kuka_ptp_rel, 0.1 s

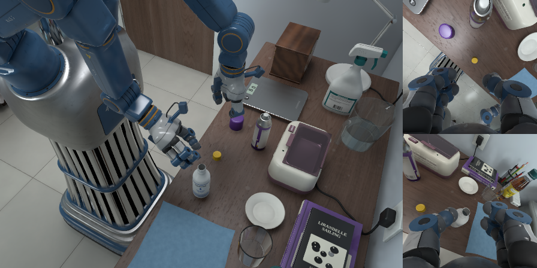R joints -12 51 -9 135 10 -60 51, 490 -101 987, 81 7 -58, 31 -89 33, 37, tips 0 -30 116, 15 29 117, -15 29 117. L joints -43 61 -47 93 29 46 132, 514 67 1014, 0 0 -100, 77 -64 0, 38, tips 0 31 116, 15 -29 118, -15 -29 118. Torso joints 292. Camera 721 -500 1631, -28 56 -78, 88 47 1

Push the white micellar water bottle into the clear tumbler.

R: PTP_REL {A1 0.41, A2 1.17, A3 -0.03, A4 -1.32, A5 -0.33, A6 0.13, A7 0.08}
R: GRIP(37.1)
L: GRIP(37.8)
